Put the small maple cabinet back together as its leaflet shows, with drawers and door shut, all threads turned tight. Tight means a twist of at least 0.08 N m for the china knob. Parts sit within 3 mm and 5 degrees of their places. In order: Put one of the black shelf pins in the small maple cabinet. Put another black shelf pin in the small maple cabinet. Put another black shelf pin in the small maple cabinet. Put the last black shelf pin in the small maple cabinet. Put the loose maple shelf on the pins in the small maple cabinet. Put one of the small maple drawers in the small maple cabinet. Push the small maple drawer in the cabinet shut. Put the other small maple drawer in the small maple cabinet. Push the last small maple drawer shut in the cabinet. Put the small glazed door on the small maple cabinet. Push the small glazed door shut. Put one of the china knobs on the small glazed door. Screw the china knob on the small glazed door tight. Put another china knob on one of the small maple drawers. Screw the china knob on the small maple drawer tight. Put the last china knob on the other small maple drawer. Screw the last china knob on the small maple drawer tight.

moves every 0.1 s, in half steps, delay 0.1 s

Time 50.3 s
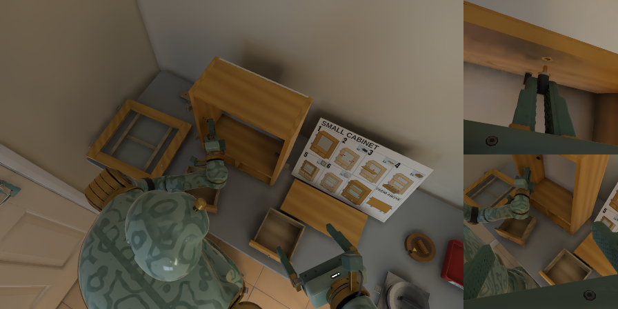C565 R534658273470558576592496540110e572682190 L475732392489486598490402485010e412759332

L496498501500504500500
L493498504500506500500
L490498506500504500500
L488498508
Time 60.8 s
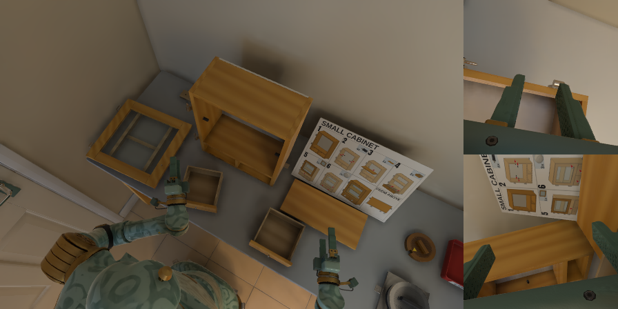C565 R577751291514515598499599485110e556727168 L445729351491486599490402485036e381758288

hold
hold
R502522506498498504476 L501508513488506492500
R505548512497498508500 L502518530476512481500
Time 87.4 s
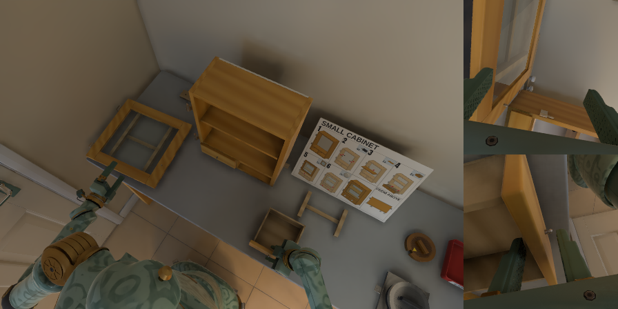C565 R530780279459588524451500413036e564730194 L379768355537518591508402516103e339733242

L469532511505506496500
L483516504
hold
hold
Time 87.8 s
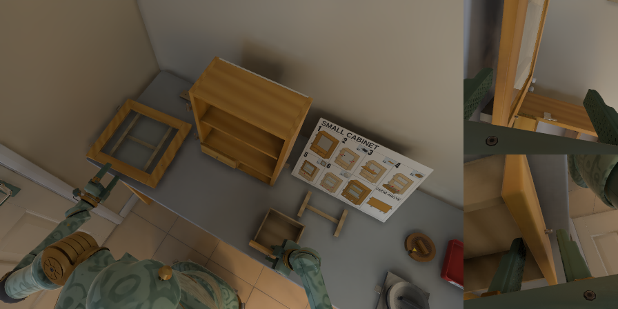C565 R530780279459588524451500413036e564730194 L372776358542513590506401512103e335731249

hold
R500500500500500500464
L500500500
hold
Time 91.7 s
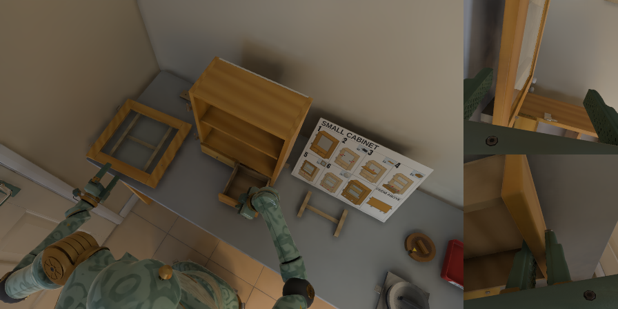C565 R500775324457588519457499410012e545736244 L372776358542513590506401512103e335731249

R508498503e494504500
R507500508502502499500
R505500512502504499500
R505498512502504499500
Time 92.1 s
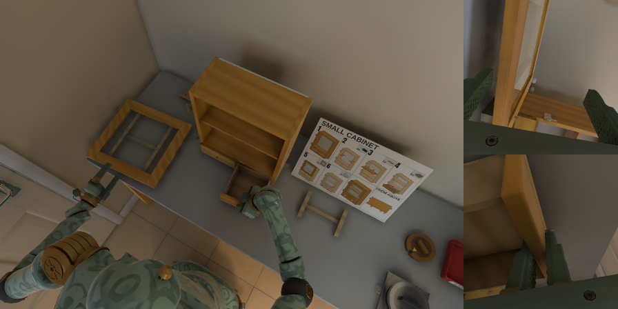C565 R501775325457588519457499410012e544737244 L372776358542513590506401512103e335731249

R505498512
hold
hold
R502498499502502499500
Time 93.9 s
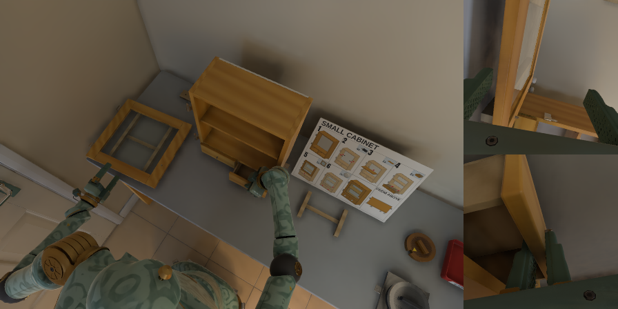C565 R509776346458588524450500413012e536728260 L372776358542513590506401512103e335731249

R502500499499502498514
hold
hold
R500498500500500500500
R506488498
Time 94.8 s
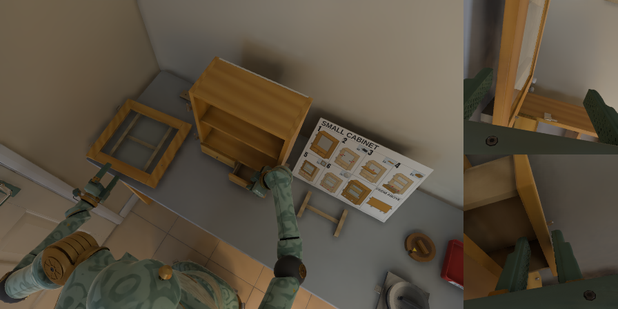C565 R512770345459588524450500414026e539727259 L372776358542513590506401512103e335731249

R489478481521500487500
R473494478527500485500
R468498478529498485500
R466498476529498485500
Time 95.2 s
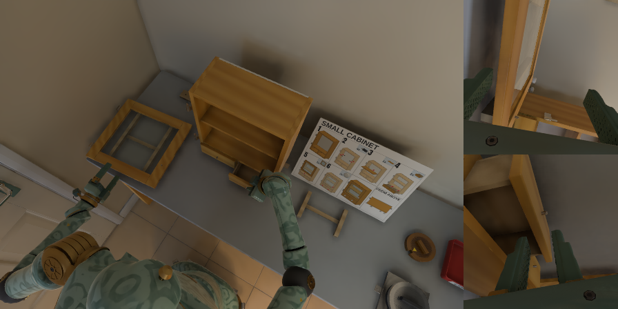C565 R511764340467587536450516415026e545731250 L372776358542513590506401512103e335731249

R468498478528500484500
R473506484527500485500
R481524490522500489500
R492540499515500493500
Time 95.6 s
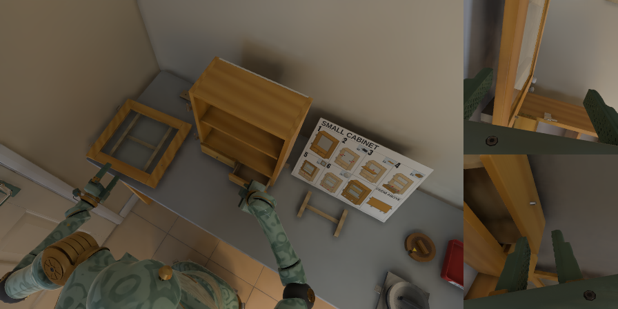C565 R505764336477581554453540421026e545739241 L372776358542513590506401512103e335731249

R503550513507500496500
R516542528
R528522539
R531506542
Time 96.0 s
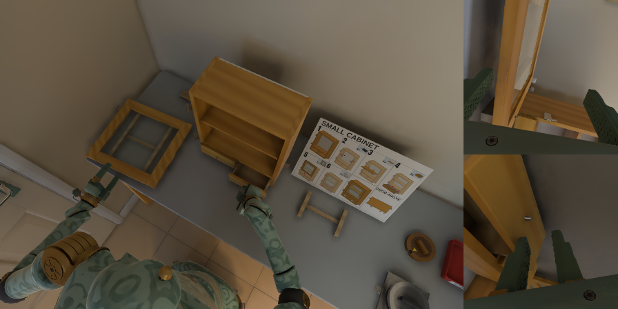C565 R505774339480577560454547424026e542743238 L372776358542513590506401512103e335731249

R530504540
R525502534
R522500531
R518500524500500500500
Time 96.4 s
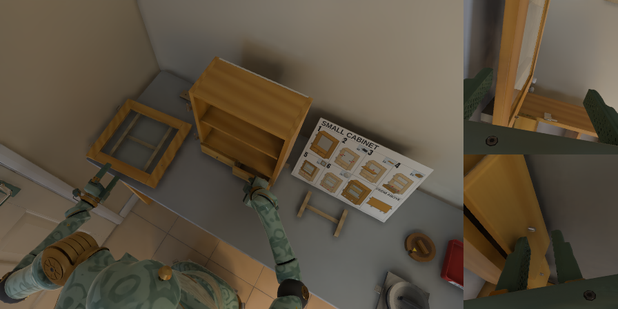C565 R511775347479577560455547424026e542739244 L372776358542513590506401512103e335731249

R514500519
R509498513
hold
hold
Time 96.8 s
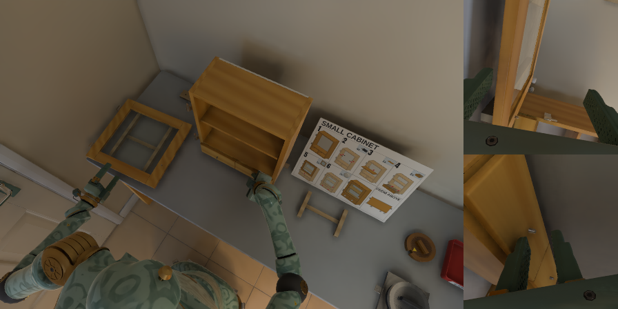C565 R514775352479577560455547424025e541737247 L372776358542513590506401512103e335731249

hold
R489482478498502501515 L506510519
R476458460497506505500 L513518536
R474424467486518517500 L518512545
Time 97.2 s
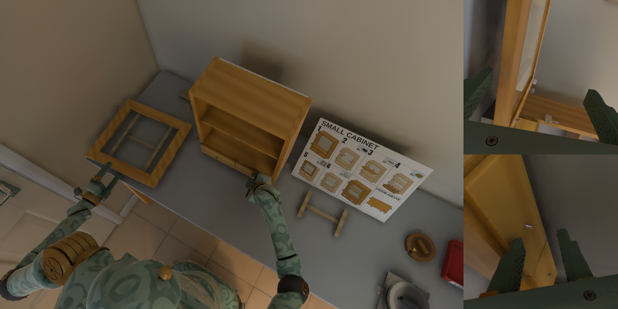C565 R512772349479578559453545424041e542738246 L373777360542513590506401512103e335732250

R478394484477532528500 L520506544
R480380499474538534500 L518504540
R484374506471542536500 L516500534
R487372506469544535500 L510498518
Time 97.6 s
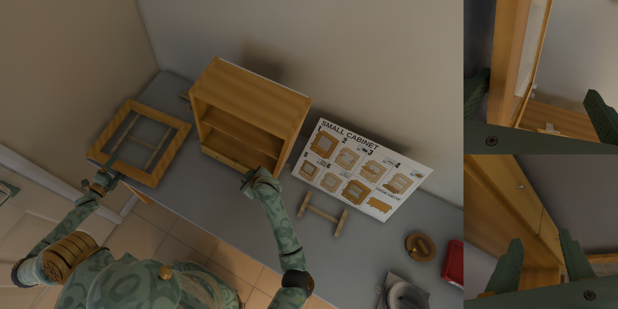C565 R508750346475582551429520432041e544731251 L377779370542513590506401512103e338737259

R485374505471544533500
R485372505472546532500
R488374505474548528500 L499500498
R488378505474548528500
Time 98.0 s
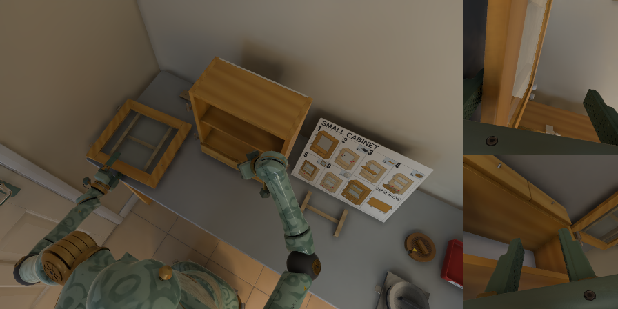C565 R505722347469586542410487459041e546713263 L378779371542513590506401512103e339738261

R485384505475546527500e491406532
R488396505478540524500e485414526
R490414504481534521500e488426516
R493432501485526516500e489438509
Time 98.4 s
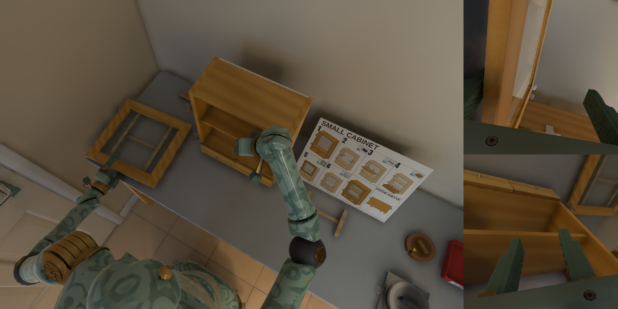C565 R502698347465587536407465494041e544692270 L378779371542513590506401512103e339738261

R494452500491518511500e491456508
R497472500497510505500e495476504 L500498500
R500490500e497494503
R500498500500500500500
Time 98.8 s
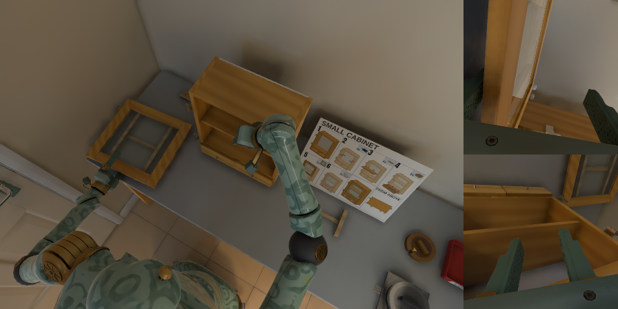C565 R501689347463587534409459507041e543682271 L378779371542513590506401512103e339738261

hold
R499498496501498502500 L500500500500500500460
R492486475505490506500 L499498498500500500460
R484474451508480512500 L499498498500500500460
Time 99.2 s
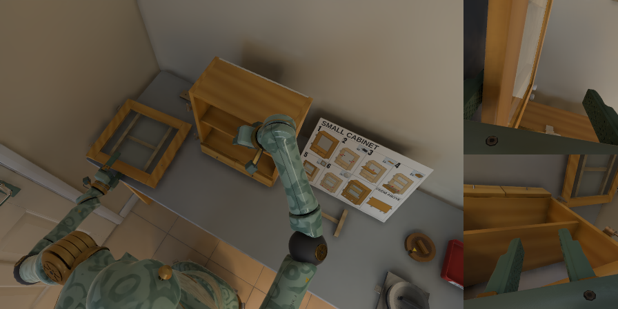C565 R500689347462586534410458505041e542682271 L378779371542513590506401512086e339738261

R477462430512470516500 L502496499502500499460
R472458419513466521500 L503498500500500500460
R474464422511468519500 L500498500500500500468
R477472430510470515500e521524482 L502492499
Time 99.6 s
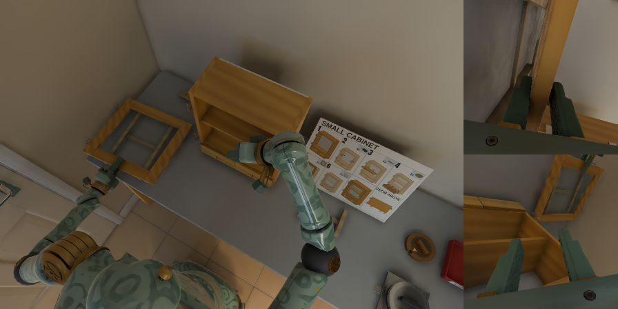C565 R496681331445577532417448482041e550686265 L378779371542513590505401512014e339738261

R480480443508476512500 L506468495
R486488456505482506500 L512440490
R492494473503490503500 L517412477509502495500
R498498489 L518398463516502488500
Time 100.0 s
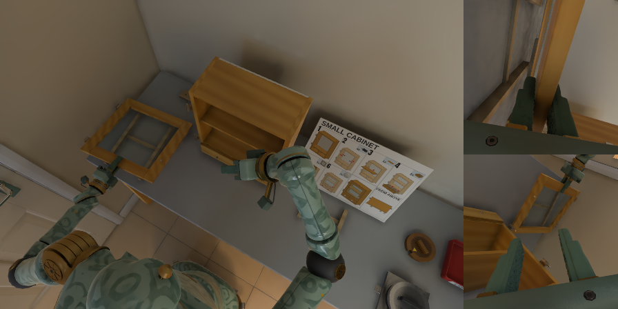C565 R492678321435572527424444467041e554690262 L379771370541516590507401515014e337736258

L514408446525500481500
L508426430532500475500
L501442422533498474500e528500425
L500454421532498472500e530500431
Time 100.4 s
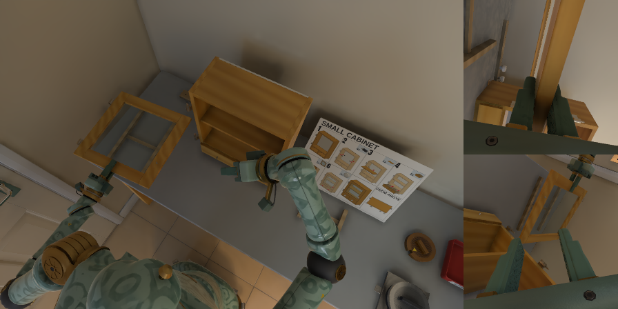C565 R492678320435571526425443466041e555690261 L381754357542497591494400499014e338733244

L500462421530498474500e534502439
L503464424530500474500
L514466427530502474500
L528472428530506474500
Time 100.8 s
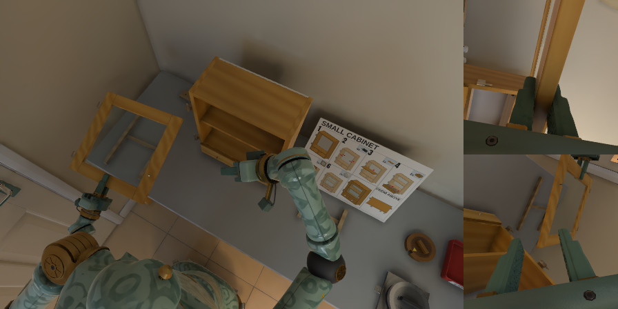C565 R492678320435571526425443466041e555690261 L381747340539471587476405479014e344731230

L544478435529510475500
L562482443528514478500
L581490456525518481500e527536513
L596496464525522483500e526544530
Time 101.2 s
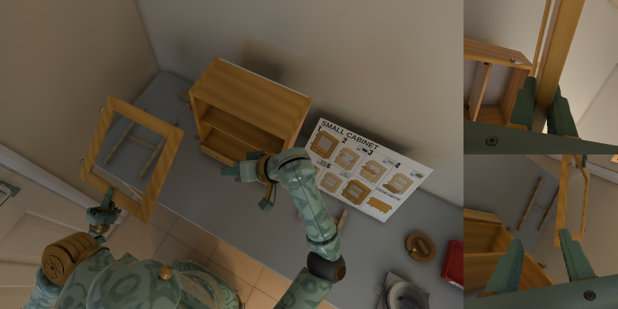C565 R492678320435571526425444466041e555690261 L392743327541449576460415465014e350734225

L603500469524526485500
L604502470522526486500
L607502471522526486500
L607502471524526485500
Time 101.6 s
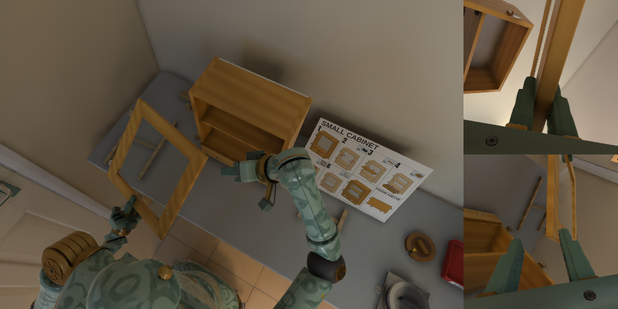C565 R492678320435571526425444466041e555690261 L414744320549435558445425462014e356743232

L606502469524526485500
L601502470521526487500
L593502472518524487500
L581502477516520488500
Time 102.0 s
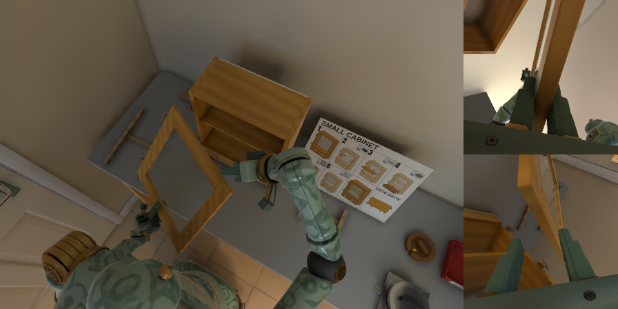C565 R492678320435571526425444466041e555690261 L436745314553423536432436464014e365754243

L564500482514514488500
L548498485511512491500
L526496490
L509494495502502496500
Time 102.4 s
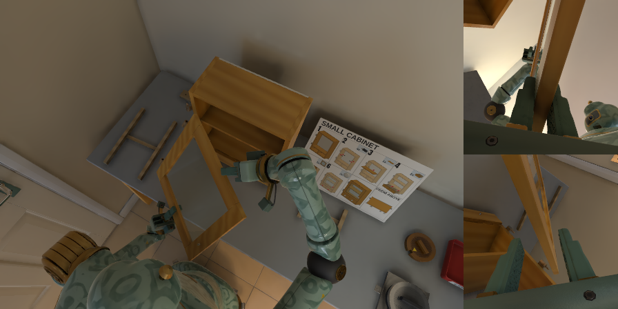C565 R492678320435571526425444466041e555690261 L449746310552418523425443467014e374759251

hold
hold
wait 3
L502492499
hold
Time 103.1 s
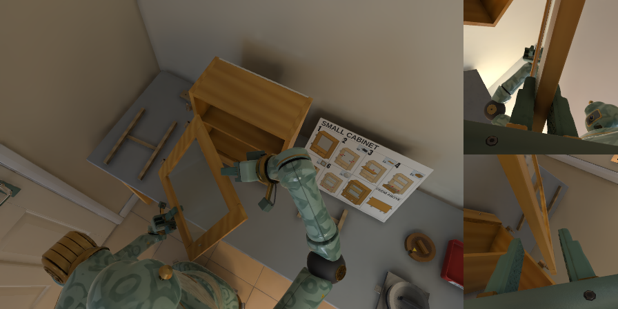C565 R492678320435571526425443466041e555690261 L449746310552418524425443467014e375759251

hold
L499494498503500495500
hold
R493508501
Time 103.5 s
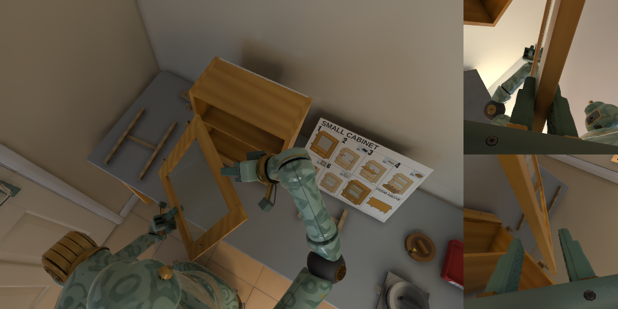C565 R492678320435571526425443466041e555690261 L449746310552418523424443467014e375759252

R481522509498500501500
R472532514497498503500
R470536518
R471538515498500501500 L499494498503500495500
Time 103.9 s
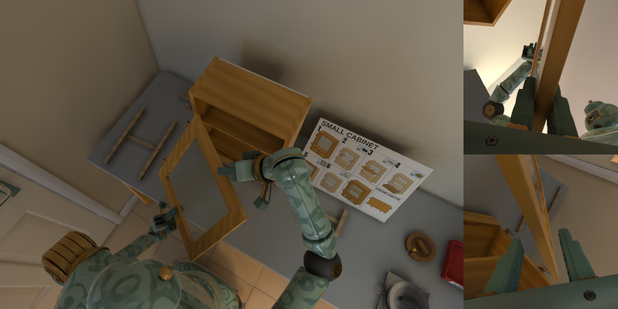C565 R489682322434571525425442467041e553693263 L449746310552417523424444467014e375759252

R468536512e475534514
R469532511
R475526508
R483518504
